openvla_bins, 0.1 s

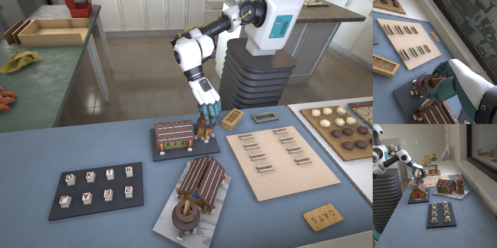R 77 -38 728, -2 72 70, 65 54 -53, 47, tips 16 15 125, 22 78 126, 4 76 126, -12 89 122, -28 91 109. Base. Camera 624, 4 -71 -70

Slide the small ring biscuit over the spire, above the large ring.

128 128 129 128 128 128 86 128 128 128 128 128 128 128 128 128 128 128 128 128 128 128 128 128 128
